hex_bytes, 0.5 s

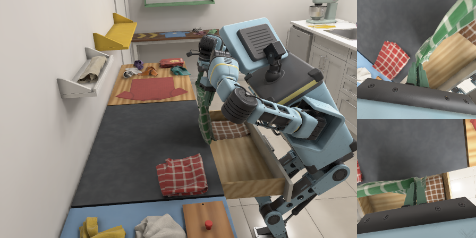R 88 553 1483, -24 97 0, -6 -1 100, 4. L 109 552 1195, -24 97 -1, 83 21 51, 3. Base. Camera 1600, -2 46 89, 100 4 0

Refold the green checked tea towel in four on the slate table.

87B7D19F67EB7FE7F9FD985679A9F98087E777DFFF800800800
